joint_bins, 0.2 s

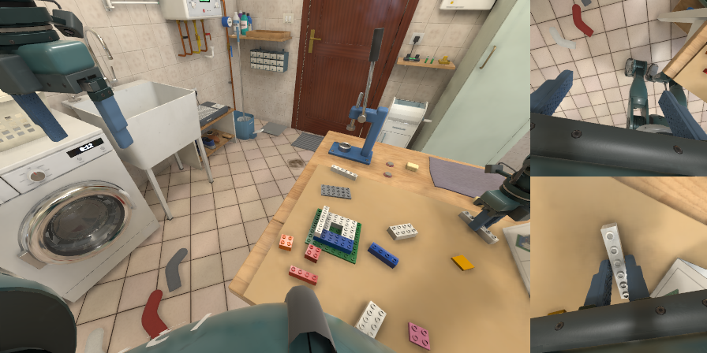R joints 92 57 -114 55 -76 72 -20, 519 -521 32, 0 0 -100, 28 -96 0, 18. L joints -6 121 32 113 128 -97 36, 333 328 336, 0 0 -100, 0 -100 0, 110. Torso joints 374. Base. Camera 112 14 489, 74 12 -66, 16 -99 0

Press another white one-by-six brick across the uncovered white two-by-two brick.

128 128 128 128 128 128 128 0 128 128 128 128 128 128 128 255 128 128 128 128
